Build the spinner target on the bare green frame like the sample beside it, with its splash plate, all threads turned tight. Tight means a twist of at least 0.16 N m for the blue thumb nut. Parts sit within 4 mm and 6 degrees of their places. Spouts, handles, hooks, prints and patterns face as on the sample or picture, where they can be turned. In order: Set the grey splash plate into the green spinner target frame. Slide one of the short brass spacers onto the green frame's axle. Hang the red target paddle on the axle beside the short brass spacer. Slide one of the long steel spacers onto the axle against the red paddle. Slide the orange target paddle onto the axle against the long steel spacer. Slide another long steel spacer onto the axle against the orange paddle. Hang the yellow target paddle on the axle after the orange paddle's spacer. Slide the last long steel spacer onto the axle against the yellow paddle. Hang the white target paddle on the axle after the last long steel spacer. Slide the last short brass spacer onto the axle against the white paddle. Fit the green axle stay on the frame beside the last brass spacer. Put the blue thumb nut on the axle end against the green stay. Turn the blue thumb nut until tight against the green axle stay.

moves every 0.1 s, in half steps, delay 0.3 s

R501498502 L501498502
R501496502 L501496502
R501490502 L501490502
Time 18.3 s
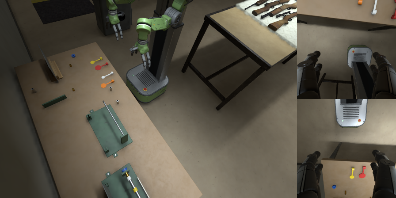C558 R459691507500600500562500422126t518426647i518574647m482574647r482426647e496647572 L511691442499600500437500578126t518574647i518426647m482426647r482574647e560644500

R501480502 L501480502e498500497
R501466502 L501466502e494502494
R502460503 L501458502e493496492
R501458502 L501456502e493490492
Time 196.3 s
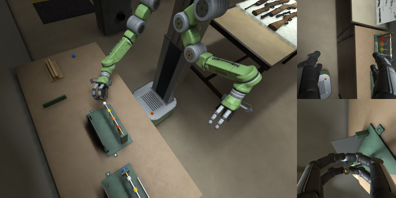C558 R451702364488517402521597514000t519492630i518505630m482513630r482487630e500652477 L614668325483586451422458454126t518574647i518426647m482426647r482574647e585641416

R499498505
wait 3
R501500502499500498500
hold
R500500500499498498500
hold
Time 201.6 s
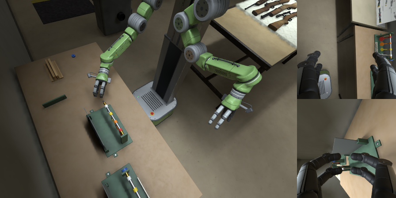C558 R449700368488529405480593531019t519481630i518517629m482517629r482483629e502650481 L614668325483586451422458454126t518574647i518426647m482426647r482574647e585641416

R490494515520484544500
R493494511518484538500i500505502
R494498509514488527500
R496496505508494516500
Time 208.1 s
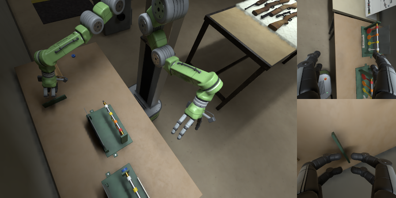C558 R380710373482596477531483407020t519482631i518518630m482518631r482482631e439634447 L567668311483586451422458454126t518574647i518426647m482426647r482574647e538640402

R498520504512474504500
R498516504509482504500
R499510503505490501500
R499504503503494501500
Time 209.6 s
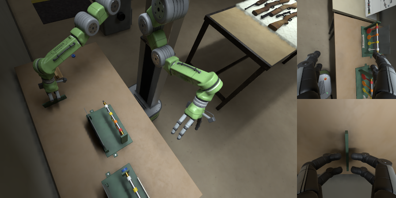C558 R379717374482597487558499419020t519482631i518518630m482518631r482482631e435632440 L567668311483586451422458454126t518574647i518426647m482426647r482574647e538640402

R499504503
R501512502501498502500
R500522500
R500530500
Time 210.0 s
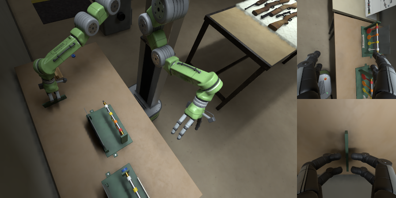C558 R379717374482597486558499419020t519482631i518518630m482518631r482482631e435632440 L567668311483586451422458454126t518574647i518426647m482426647r482574647e538640402

R500534500
R501534502
R501524502
R502516503
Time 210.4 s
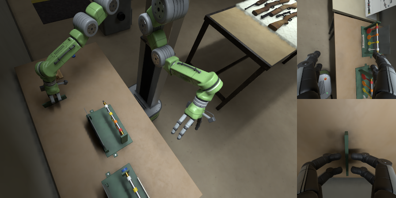C558 R379724373482597487559500419020t519482631i518518630m482518631r482482631e433632438 L567668311483586451422458454126t518574647i518426647m482426647r482574647e538640402

R501508502
R500506504
hold
hold
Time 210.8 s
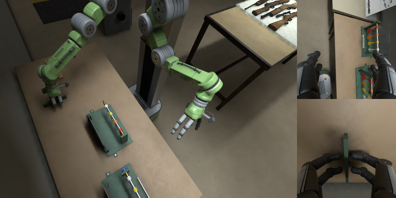C558 R379728373482597487559500419020t519482631i518518630m482518631r482482631e432631436 L567668311483586451422458454126t518574647i518426647m482426647r482574647e538640402

hold
R501498502t500506499i500495500m500495500r500505500
hold
Rt500505500i500495500m500495500r500505500
Rt500503500i500495500m500495500r500505500
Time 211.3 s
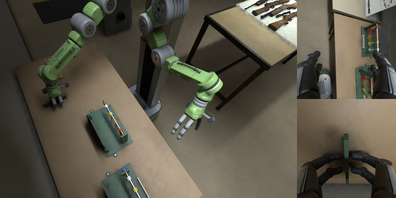C558 R378728373481597487559500419018t519483631i518517631m482517631r482483631e432631436 L567668311483586451422458454126t518574647i518426647m482426647r482574647e538640402

Rt500503500i500495500m500495500r500505500
Rt500503500i500495500m500495500r500505500
Rt500499500i500499500m500499500r500501500
Rt500504497i500492495m500492495r500509495
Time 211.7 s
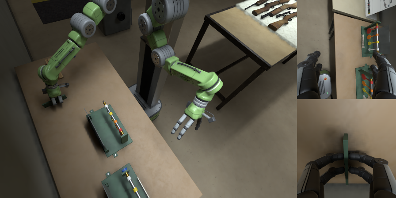C558 R379728373481597487559500419006t519489631i518511631m482511631r482489631e432631435 L567668311483586451422458454126t518574647i518426647m482426647r482574647e538640402

Rt500509493i500484489m500484489r500516489
Rt500513490i500479484m500479484r500522483
Rt500512492i500480486r500521485
R502494503m500480486
R502488503t499512492
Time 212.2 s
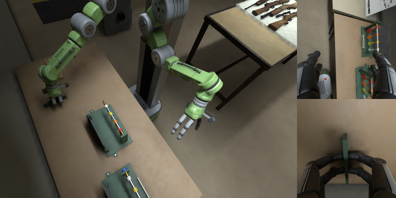C558 R379728373481597487559500419003t519490630i518509630m482509630r482490630e432631435 L567668311483586451422458454126t518574647i518426647m482426647r482574647e538640402

R501480502
R498468501
R499458503
R502448503
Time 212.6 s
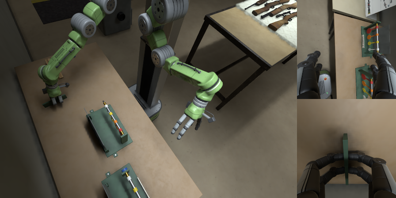C558 R379728373482597487559500419003t519490630i518509630m482509630r482490630e433631436 L567668311483586451422458454126t518574647i518426647m482426647r482574647e538640402

R502448503
R501456502
R499470503
R502484503
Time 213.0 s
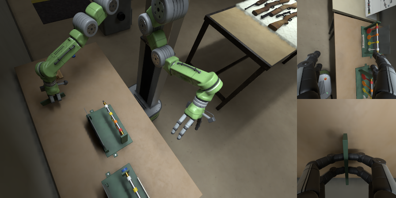C558 R379719373481597487559500419003t518490630i518509630m482509630r482490630e435631439 L567668311483586451422458454126t518574647i518426647m482426647r482574647e538640402

hold
hold
hold
R500490507499494503500
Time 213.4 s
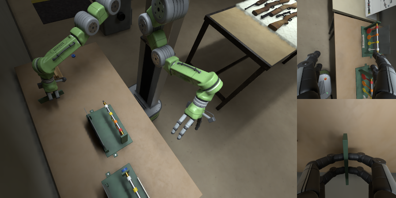C558 R379714373481597487559500419003t518490630i518509630m482509630r482490630e436631440 L567668311483586451422458454126t518574647i518426647m482426647r482574647e538640402

R499486514499488505500
R504480526500478512500
R512476532500466516500
R524474532502456522500
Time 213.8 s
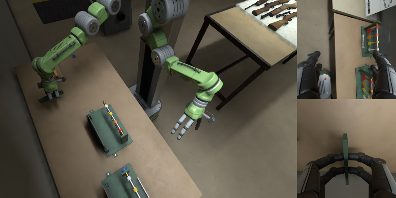C558 R378713374480597486562501422003t518490630i518509630m482509630r482490630e437632442 L567668311483586451422458454126t518574647i518426647m482426647r482574647e538640402

R532476530504452526500
R542482526505452527500
R547484520507450526500
R553490517508450528500
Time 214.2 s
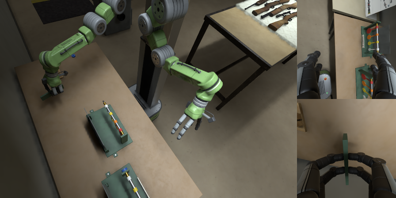C558 R382709380471594480580512442003t518490630i518509630m482509630r482490630e446639453 L567668311483586451422458454126t518574647i518426647m482426647r482574647e538640402

R554490512509452530500
R558494512511454530500
R559492509512454532500
R562494509512454532500
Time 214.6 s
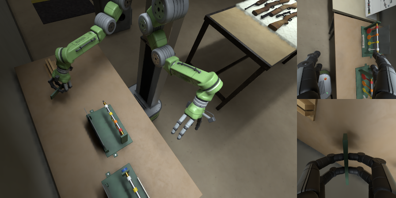C558 R392707383461588474591532474003t518490630i518509630m482509630r482490630e458645465 L567668311483586451422458454126t518574647i518426647m482426647r482574647e538640402

R562496507512456532500
R561496505515458533500
R563498504516458535500
R563498504517460536500
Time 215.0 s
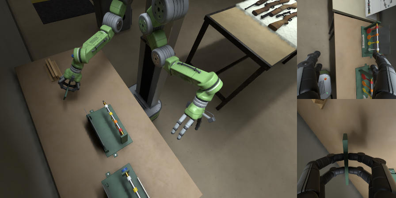C558 R404705384451581467584554507003t518490630i518509630m482509630r482490630e466648475 L567668311483586451422458454126t518574647i518426647m482426647r482574647e538640402

R562500502519460535500
R563500499520462537500
R563500499521462539500
R563502499523464538500
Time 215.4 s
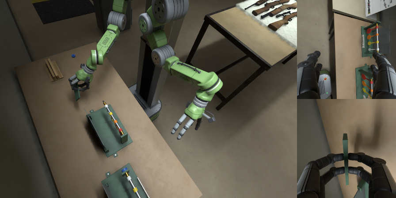C558 R417705384442572462562569537003t518490630i518509630m482509630r482490630e471650482 L567668311483586451422458454126t518574647i518426647m482426647r482574647e538640402

R561502496523466538500
R561504493524468539500
R561504493525470541500
R560502492527470540500t501511493i499480486m499479485r499521484
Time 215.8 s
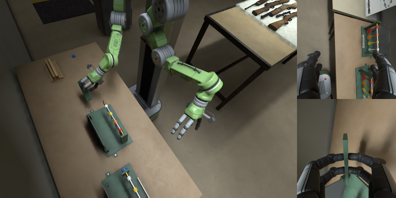C558 R428705383435563457534574558003t518490630i518509630m482509630r482490630e471651485 L567668311483586451422458454126t518574647i518426647m482426647r482574647e538640402

R558506491527472540500
R556506488527474540500
R553508487529474541500
R551508483530476542500
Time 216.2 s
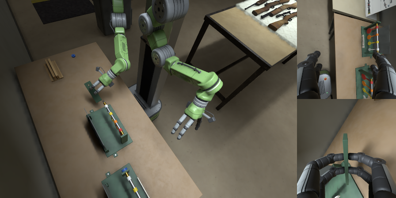C558 R441706380428550452494564576003t519490630i518509630m482509630r482490630e472653483 L567668311483586451422458454126t518574647i518426647m482426647r482574647e538640402

R545510482530478542500
R539510476530480542500
R533512473529482541500
R524512469527486537500
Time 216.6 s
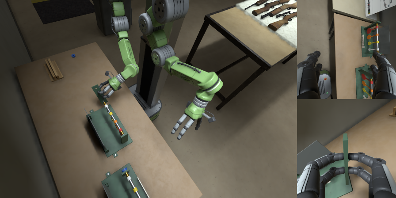C558 R452708376422537449464540584003t519490630i518509630m482509630r482490630e476653475 L567668311483586451422458454126t518574647i518426647m482426647r482574647e538640402

R513512471524488532500
R503510475519492524500
R498508480513494518500
R496504486508496509500
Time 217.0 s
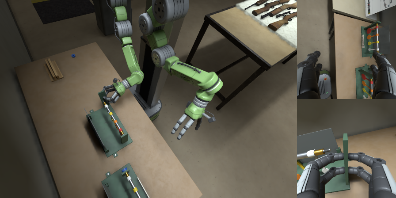C558 R457710370419526447448511585003t519490630i518509630m482509630r482490630e482653463 L567668311483586451422458454126t518574647i518426647m482426647r482574647e538640402

R496502493503498505500
hold
hold
R501498502
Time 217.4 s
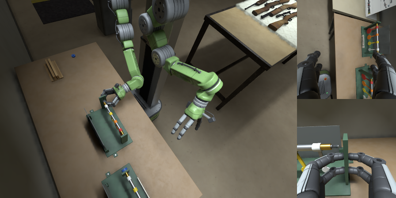C558 R456712366419522446445500583003t519490630i518509630m482509630r482490630e483652458 L567668311483586451422458454126t518574647i518426647m482426647r482574647e538640403

hold
hold
hold
R499498503
hold
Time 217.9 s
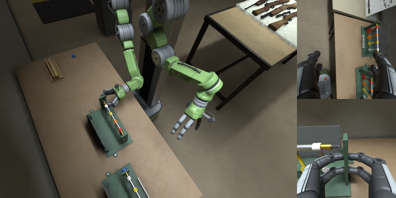C558 R456712366419522446445500583003t519490630i518509630m482509630r482490630e484652457 L567668311483586451422458454126t518574647i518426647m482426647r482574647e538640403

R498500501502500499500
R500500500
R501500497
R504500495
R506498494
R508498493
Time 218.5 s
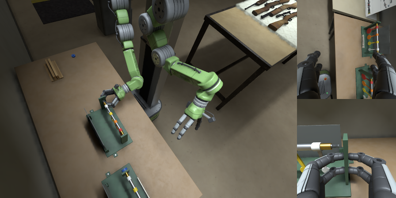C558 R456712365419523446445500583003t519490630i518509630m482509630r482490630e484652457 L567668311483586451422458454126t518574647i518426647m482426647r482574647e538640403

R506498491
R506498491
hold
R503498498500500500500
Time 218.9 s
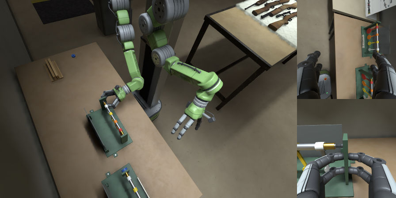C558 R457712364419523446445500583003t519490630i518509630m482509630r482490630e485651454 L567668311483586451422458454126t518574647i518426647m482426647r482574647e538640403

hold
hold
hold
R501498502
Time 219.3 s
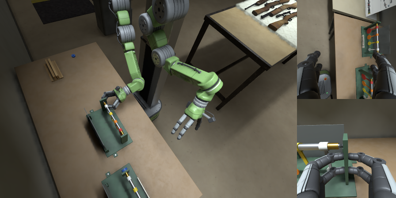C558 R458712362419523446445500583003t519490630i518509630m482509630r482490630e486651453 L567668311483586451422458454126t518574647i518426647m482426647r482574647e538640403

R502498499
R504498495
R506498491
R508498490
R508500490t499508495i500484490m500484489r500517488
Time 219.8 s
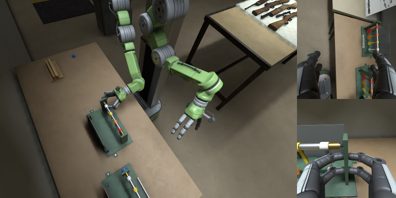C558 R458712362419523446445500583003t519490630i518509630m482509630r482490630e486651452 L567668311483586451422458454126t518574647i518426647m482426647r482574647e538640403

R506500494t500503499i500494497m500494497r500507497
R504500495t500499500i500501500m500500501r500499500
Rt500498500m500501500
Rt500498500i500502500m500501500r500498500
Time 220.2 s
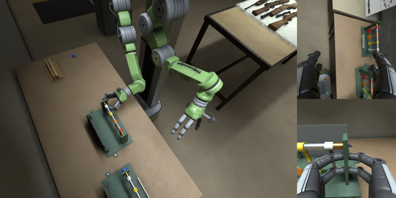C558 R460712360419522446445500583003t519490630i518509630m482510630r482490630e488649449 L567668311483586451422458454126t518574647i518426647m482426647r482574647e538640403

Rt500498500i500502500m500502500r500498500
Rt500495500i500506500m500506500r500494500
Rt500493500i500509500m500509499r500492500
Ri500507500
